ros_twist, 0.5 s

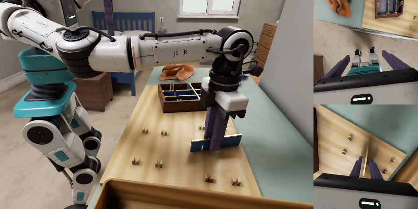R 558 -515 41, 0 0 -100, 1 -100 0, 28. L 301 -50 271, 0 0 -100, 0 -100 0, 128. Base. Camera 341 -848 373, 16 85 -50, 98 -18 0

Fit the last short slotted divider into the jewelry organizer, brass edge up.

right_twist: {linear: {x: 0.000, y: 0.000, z: 0.001}, angular: {x: 0.00, y: 0.00, z: 0.00}}
right_gripper: {position: 0.000}
left_twist: {linear: {x: 0.000, y: 0.000, z: 0.000}, angular: {x: 0.00, y: 0.00, z: 0.00}}
left_gripper: {position: 0.128}
cmd_vel: {linear: {x: 0.000, y: 0.000}, angular: {z: 0.000}}
